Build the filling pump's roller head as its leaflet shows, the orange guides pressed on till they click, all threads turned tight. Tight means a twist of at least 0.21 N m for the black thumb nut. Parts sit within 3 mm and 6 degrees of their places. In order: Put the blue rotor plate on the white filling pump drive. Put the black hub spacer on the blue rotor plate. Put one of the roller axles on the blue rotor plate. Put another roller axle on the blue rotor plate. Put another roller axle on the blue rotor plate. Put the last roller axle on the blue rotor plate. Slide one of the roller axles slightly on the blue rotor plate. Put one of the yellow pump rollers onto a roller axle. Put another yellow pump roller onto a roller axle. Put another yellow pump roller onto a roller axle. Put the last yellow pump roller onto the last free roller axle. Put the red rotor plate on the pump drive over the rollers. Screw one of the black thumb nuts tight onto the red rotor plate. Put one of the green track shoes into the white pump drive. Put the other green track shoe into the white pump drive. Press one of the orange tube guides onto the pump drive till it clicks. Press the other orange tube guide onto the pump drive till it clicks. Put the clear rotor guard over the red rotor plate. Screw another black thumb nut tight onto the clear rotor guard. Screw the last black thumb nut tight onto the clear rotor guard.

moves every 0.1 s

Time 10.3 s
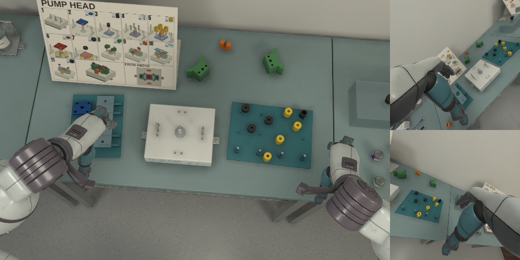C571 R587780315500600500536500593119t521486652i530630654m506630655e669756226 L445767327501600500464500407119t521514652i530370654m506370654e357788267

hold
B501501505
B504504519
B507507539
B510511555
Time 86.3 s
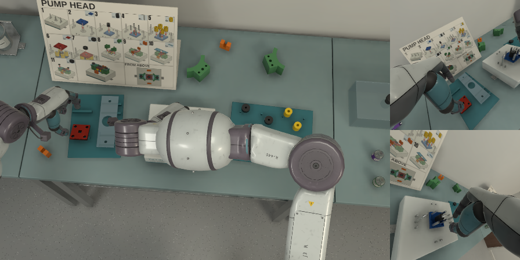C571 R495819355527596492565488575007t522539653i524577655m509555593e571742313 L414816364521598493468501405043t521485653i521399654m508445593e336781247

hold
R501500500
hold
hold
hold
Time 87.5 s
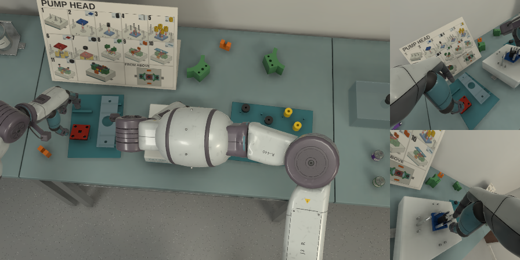C571 R495825358527596490568488572007t522539653i524577655m509555593e569746315 L414816364521598493468501405043t521485653i521399654m508445593e336781247

R500511501
R500505499
hold
hold
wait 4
R500501500t500503500i501496500
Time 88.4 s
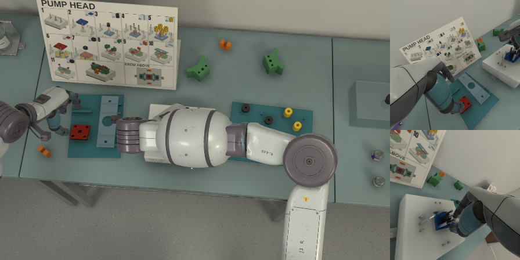C571 R495828358527596491568488572007t522539653i524577655m509555593e569748315 L414816364521598493468501405043t521485653i521399654m508445593e336781247

R500501501t500505500i501494500
hold
Rt499505500i500494500
Rt499504500i500494500
Rt500504500i501494500
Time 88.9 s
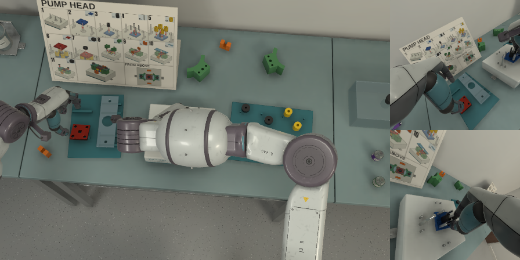C571 R495828358527596491568488572000t521545654i524570656m509555593e569748315 L414816364521598493468501405043t521485653i521399654m508445593e336781247

Rt501503499i501495498m500500499
Rt502508497i502491496m500500496
Rt502514495i502487494
Ri502487495m500500496
Rt502514495i502486495m500500496
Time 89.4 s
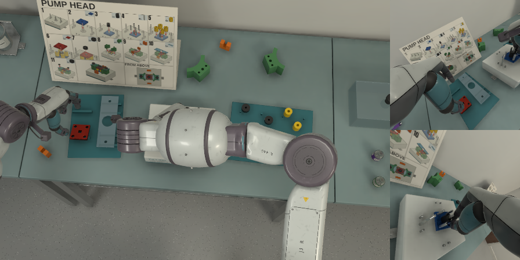C571 R495828358527596491568488572000t521546653i525568655m509555589e569748315 L414816364521598493468501405043t521485653i521399654m508445593e336781247

R500499499m500500496
R502497498t502513496m500500496
R504496497m500500496
R505497497
R505499498m500500496e505497498
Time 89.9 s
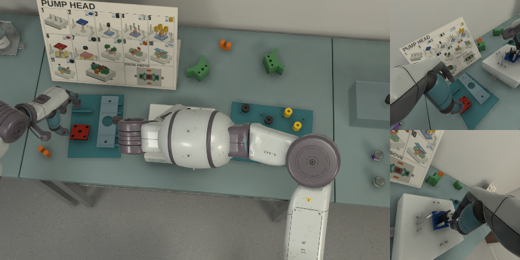C571 R497827357527596491568488572000t521546653i525568655m509555583e571747315 L414816364521598493468501405043t521485653i521399654m508445593e336781247

R503500499e502496498
hold
Rm500501498
hold
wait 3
R500501500
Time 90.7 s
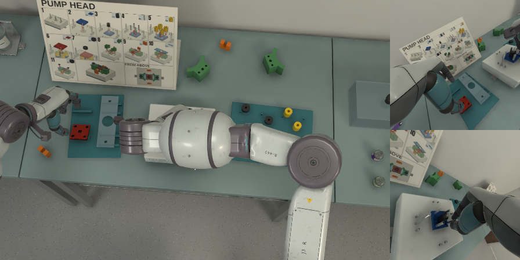C571 R497827357527596491568488572000t521546653i525568655m509556579e571746315 L414816364521598493468501405043t521485653i521399654m508445593e336781247

R500502500
R500504501
R500504501
R500504500
R500503500
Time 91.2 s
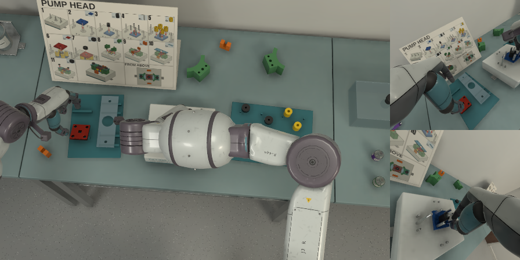C571 R497828357527596491568488572000t521546653i525568655m509556579e571747315 L414816364521598493468501405043t521485653i521399654m508445593e336781247

R500504500
R500505500
hold
hold
Rt504513496
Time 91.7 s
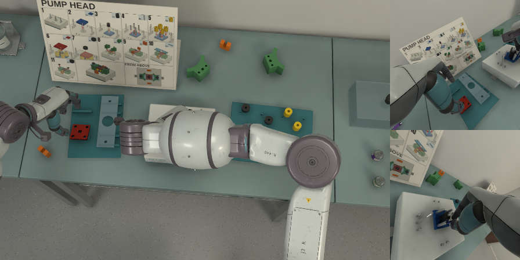C571 R497829357527596491568488572000t520546653i525568655m509556579e571748315 L414816364521598493468501405043t521485653i521399654m508445593e336781247

hold
hold
R500501500
R500499500
R500497500
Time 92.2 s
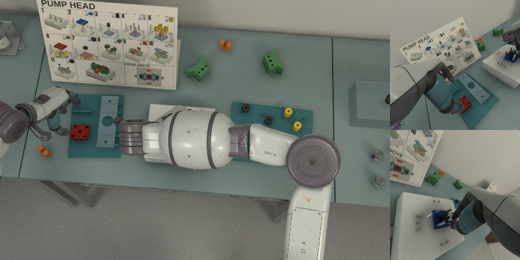C571 R497828357527596491568488572000t521546653i525568655m509556579e571747315 L414816364521598493468501405043t521485653i521399654m508445593e336781247

R500497499
R500497498
hold
hold
hold
hold
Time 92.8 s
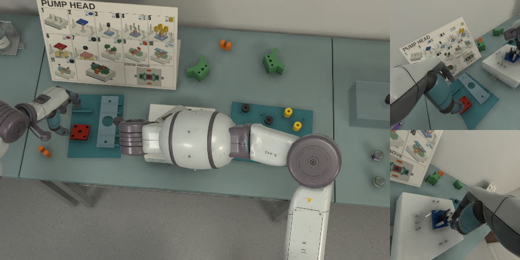C571 R497828356527596491568488572000t521546653i525568655m509556579e571747315 L414816364521598493468501405043t521485653i521399654m508445593e336781247

R500501500
R500502500
hold
R500503500
R501503500
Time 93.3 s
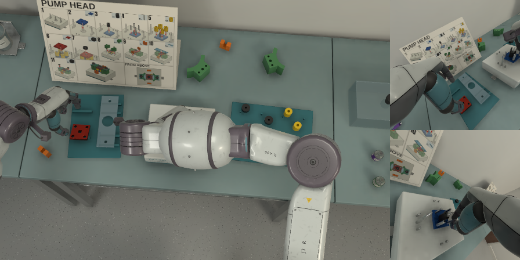C571 R497829356527596491568488572000t521546653i525568655m509556579e571747315 L414816364521598493468501405043t521485653i521399654m508445593e336781247

R501503500
R500502500
R500503500
hold
hold
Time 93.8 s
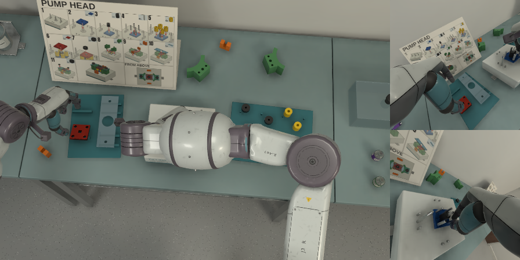C571 R498830356527596491568488572000t521546653i525568655m509556579e571748315 L414816364521598493468501405043t521485653i521399654m508445593e336781247

hold
R500500501
hold
R500501502
hold
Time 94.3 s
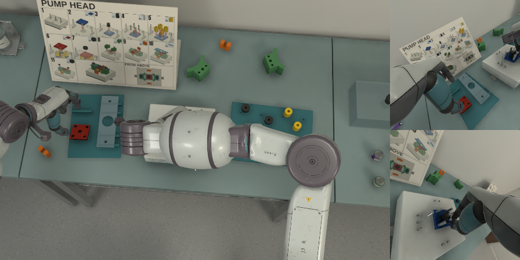C571 R498830357527596491568488572000t521546653i525568655m509556579e571748315 L414816364521598493468501405043t521485653i521399654m508445593e336781247

hold
hold
R500501500t503510497i502490497
Rt501503499i501497499
Rt500499500i500501500
hold
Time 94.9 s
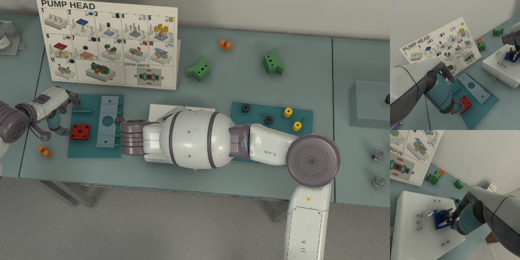C571 R498830357527596491568488572000t521545653i525570655m509556579e571749316 L414816364521598493468501405043t521485653i521399654m508445593e336781247

Rt500499500
Rt500499500i499501500
Rt500497500i499503500
Rt501494500i499507499m500499503
Rt500495500m500499504
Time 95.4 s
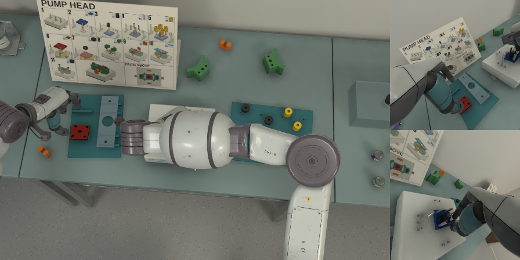C571 R498830357527596491568488572004t521540653i524574655m509555580e571749316 L414816364521598493468501405043t521485653i521399654m508445593e336781247

Rt500498500i499504500m500499509
R500495500t500499500i500502500m500500505
R500485500t500496500i499504500e501491496
R502475500500499501500t500492500i499507500m500500503e506484492
R506468498501495502500i499508500
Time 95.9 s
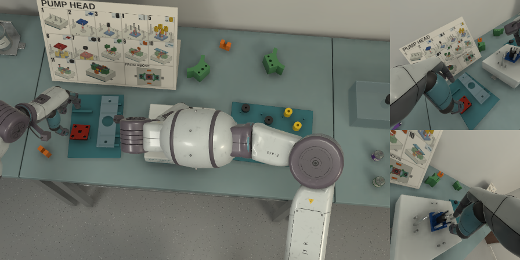C571 R498823357526596491568488573014t521534653i523582655m509555588e572745314 L414816364521598493468501405043t521485653i521399654m508445593e336781247

R516469496501491503500
R529475494501488503500m499500503
R542486493500486504500e562492479
R552498491500483506500m500500503e575495471
R557506490500480507500m500500502e584500463
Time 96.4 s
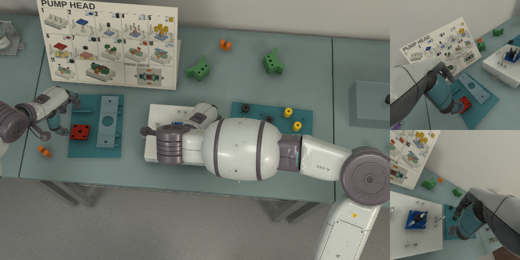C571 R516816354521598498548491587019t521531653i523586655m509554592e597739304 L414816364521597493468501405043t521485653i521399654m508445593e336781247

R557511489500479507500e586512460
R554514490500479507500e584524458
R553517491499479507500e583532453
R553519492498479507500e578538448
R553519491498479507500e574540441
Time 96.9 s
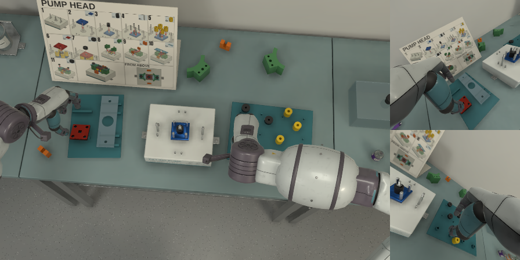C571 R543823349509600502513496599019t521531653i523586655m508554593e638751282 L414816364521597494468501405043t521485653i521399654m508445593e336781247

R555520491498480507500e566543437
R552518492498482506500e556544439
R547517493498486505500
R536514495498489504500
R525510497499493503500
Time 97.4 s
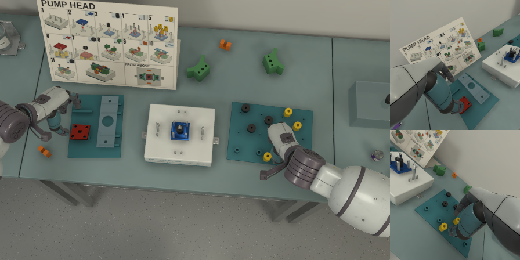C571 R564831346501600501488499599019t521531653i523586655m508554593e663770254 L415816364521598494468501405043t521485653i521399654m508445593e336781247

R515506499499496501500
hold
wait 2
R500500500
hold
hold
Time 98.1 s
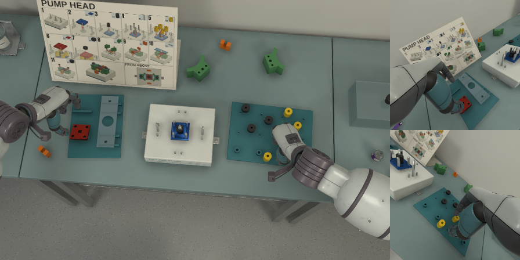C571 R568833345500600500485500599019t521531653i523586655m508554593e666773250 L414816364521598493468501405043t521485653i521399654m508445593e336781247

hold
R496506500
R491514499
R489523499
R489526499
R492525499e498506508
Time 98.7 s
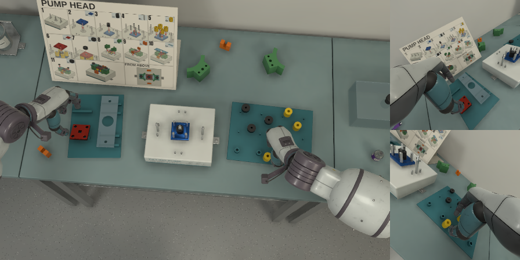C571 R564839345500600500485500599019t521531653i523586655m508554593e664775254 L414816364521598493468501405043t521485653i521399654m508445593e336781247

R496521499e498503505
R499516500
R499511500
R499505500500500501500
hold
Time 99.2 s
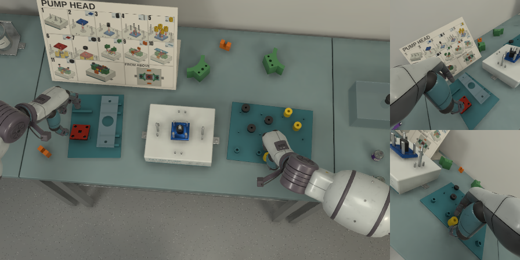C571 R563848345500600500485500599019t521531653i523586655m508554593e664777256 L414816364521598493468501405043t521485653i521399654m508445593e336782247

hold
hold
Rt500503500i500498500
Rt500504500i500496500
hold
Rt500504500i500496500
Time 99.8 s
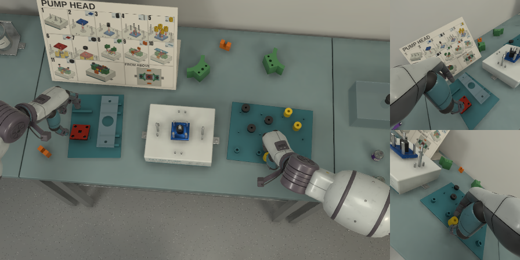C571 R563848345500600500485500599014t521534653i523583655m508554593e664777256 L414816364521598493468501405043t521485653i521399654m508445593e336782247

Ri500496500
Rt500503500i500496500
Rt500503500i500496500
Rt500503500i500496500
Rt500499500i500495500
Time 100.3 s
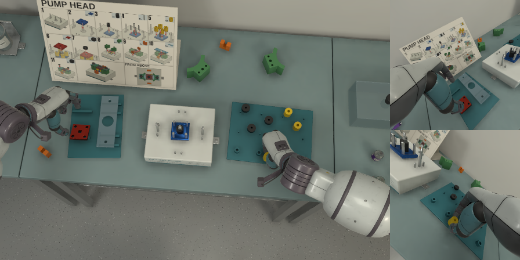C571 R563848345500600500485500599008t521538653i523578655m508554593e664777256 L414816364521598493468501405043t521485653i521399654m508445593e336782247

Rt500502499i500498499
Rt501506498i501495498m500500497
Rt501509498i501494498m500499496
hold
R500495500m500500496
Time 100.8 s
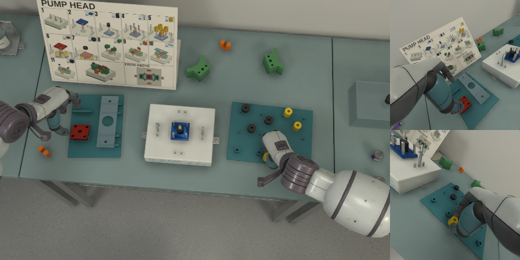C571 R563848345500600500485500599007t522538653i524577655m509554590e664777256 L414816364521598493468501405043t521485653i521399654m508445593e336782247

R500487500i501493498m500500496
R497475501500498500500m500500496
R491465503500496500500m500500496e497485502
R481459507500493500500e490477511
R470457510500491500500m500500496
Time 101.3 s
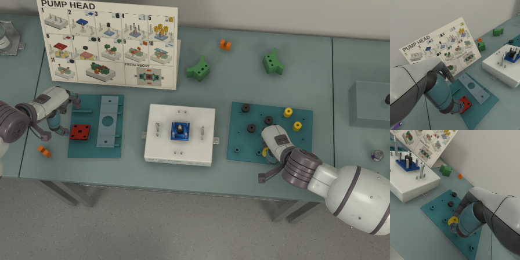C571 R559835346500600500480500598007t522539653i524577655m509554584e662771257 L414815364521598494468501405043t521485653i521399654m508445593e336781247

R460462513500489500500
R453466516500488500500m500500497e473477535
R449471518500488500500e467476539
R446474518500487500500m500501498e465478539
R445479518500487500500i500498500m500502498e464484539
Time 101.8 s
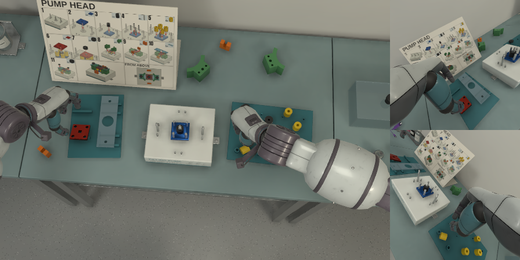C571 R536818354500600500460500592000t522545651i525571653m509554580e648759274 L414816364521598493468500405043t521485653i521399654m508445593e336781247

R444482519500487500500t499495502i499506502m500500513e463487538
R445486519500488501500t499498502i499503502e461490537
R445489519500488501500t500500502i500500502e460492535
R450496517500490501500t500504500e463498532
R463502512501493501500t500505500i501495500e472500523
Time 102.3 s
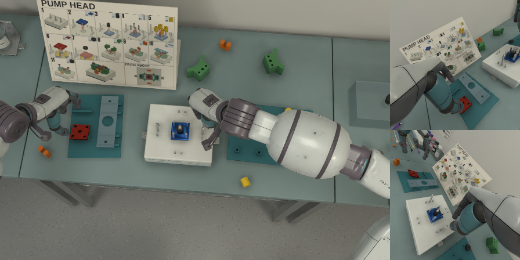C571 R508811363501600499441502581000t522544653i524572655m509554592e628754293 L414816364521598493468500405043t521485653i521399654m508445593e336781247

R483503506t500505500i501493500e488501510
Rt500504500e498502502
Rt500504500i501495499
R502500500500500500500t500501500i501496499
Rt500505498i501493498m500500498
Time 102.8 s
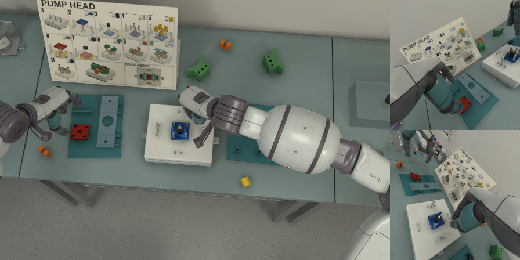C571 R504812365500600499439501580000t522549654i525566655m509554592e625755296 L415816364521598493468501405043t521485653i521399654m508445593e336781247

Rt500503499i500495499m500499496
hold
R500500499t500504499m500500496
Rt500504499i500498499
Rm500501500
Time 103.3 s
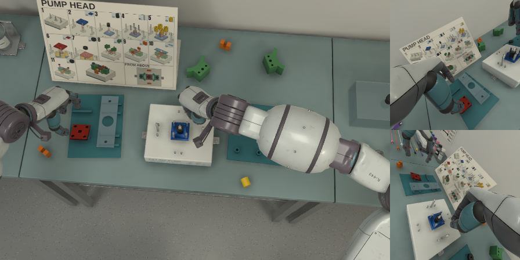C571 R504812365500600499439501580000t521548654i525564655m509554587e625754296 L414816364521598493468501405043t521485653i521399654m508445593e336781247

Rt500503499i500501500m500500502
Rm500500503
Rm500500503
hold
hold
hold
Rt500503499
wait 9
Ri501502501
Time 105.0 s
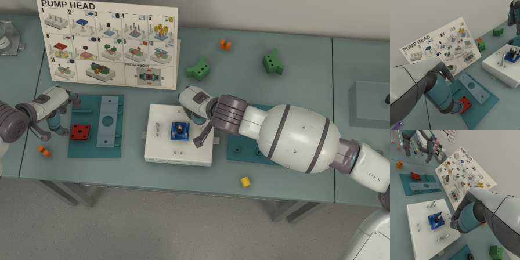C571 R504812365500600499439501580000t521547654i525563655m509554591e625754296 L414816364521598493468501405043t521485653i521399654m508445593e336781247

hold
Rt500503499
Rt500504498i500499499m500500499
R506502495499496502500t500500499i500502500
R514504489497492504500t500490500i499512501m500500501
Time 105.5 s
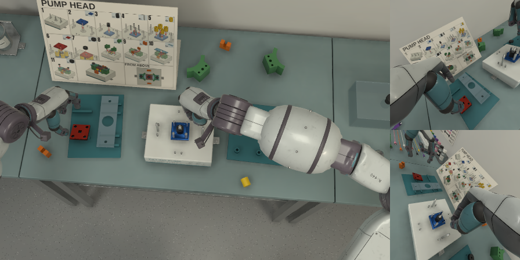C571 R505813363499600498437501577000t521547653i526564655m509554590e626755295 L414816364521598493468501405043t521485653i521399654m508445593e336781247

R525507483494485506500t500483500i498522501m500500502
R530509478491479509500t500484500i497523501m500500503
R534511475487474510500i497518499
R535512474484471511500t500496500i498506498m500500501e525547490
R534514475482469510500i499500499e515543495
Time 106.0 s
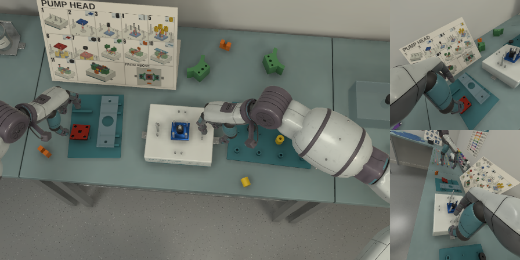C571 R518817352490598481414501551021t521530653i523588656m509554593e641774288 L414816364521598494468501405043t521485653i521399654m508445593e336781247

R532515477481468508500e503538504
R529517477480468505500t500501501e492533513
R528518477480468503500e485527518
R526523477480468501500t500501500e480524521
R525526478480469499500e477522522
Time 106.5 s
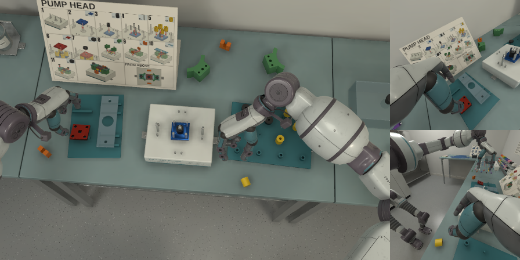C571 R535826337503584445400500493019t521531653i523586655m509554593e639790292 L414816364521598493468501405043t521485653i521399654m508445593e336781247

R520529482482472497500e475520523
R514531487485477496500e476519521
R507528493490483496500e479515517
R502521497493488497500e482510513
R500512498
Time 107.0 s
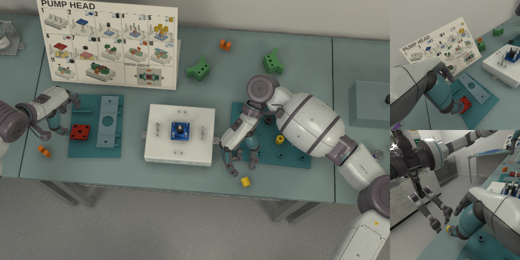C571 R541839332525571435407499463019t521531653i523586655m509554593e629798301 L414816364521598493468501405043t521485653i521399654m508445593e336781247

R500505499
R500501500500499499500
hold
hold
R500500500
hold
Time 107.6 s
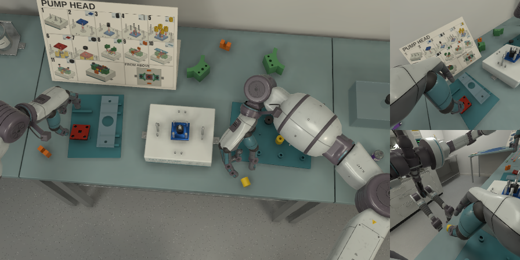C571 R541839332527571435408500462019t521531653i523586655m509554593e628799302 L414816364521598493468501405043t521485653i521399654m508445593e336781247

hold
R502505496
R504511493500501500500
R505517490500502500500
R506520490500502500500
R505521492500502500500
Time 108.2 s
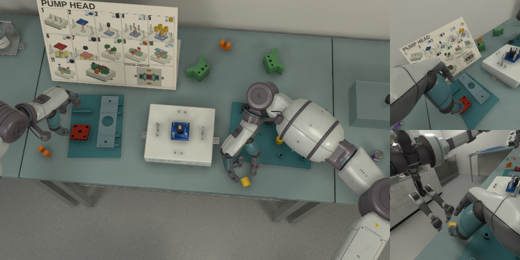C571 R543844329526571434407500463019t521531653i523586655m509554593e631802299 L414816364521598493468501405043t521485653i521399654m508445593e336781247

R503520495500502501500e507507494
R502516497
R501511499
hold
hold
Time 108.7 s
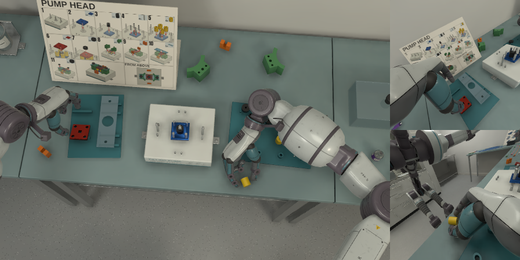C571 R544852327524571434406500465019t522531653i523586655m509554593e633805298 L414816364521598493468501405043t521485653i521399654m508445593e336781247

hold
Rt499502500i500496500
Rt499504500i500494500
hold
Rt500504500i501494500
Rt500504500i501494500
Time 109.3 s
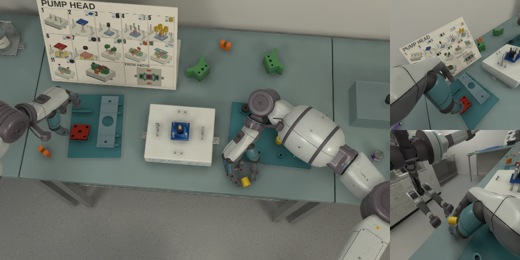C571 R544852327524571434406500465013t522534653i523581655m509554593e633805298 L414816364521598493468501405043t521485653i521399654m508445593e336781247

Ri501494500
Rt499504500i500494500
Rt499502500i500496499
Rt500509498i502490497m500500497
Rt501515495i503484494m500499496
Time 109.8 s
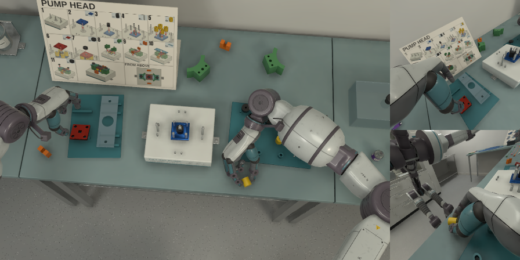C571 R544852327524571434406500465008t522536654i524575655m509554593e633805298 L414816364521598493468501405043t521485653i521399654m508445593e336781247

Rt500510497i501491497
Rt500507498i501493498m500500496
Rm500500496
R500499500m500500496
R500497500m500500496
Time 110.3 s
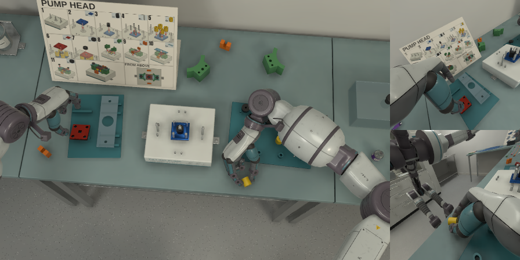C571 R544852327524571434406500465007t522537653i524575655m509554586e633805298 L414816364521598493468501405043t521485653i521399654m508445593e336781247

R500494500
R500492499m500500496
R500491499
R500490500m500500497
R500490501
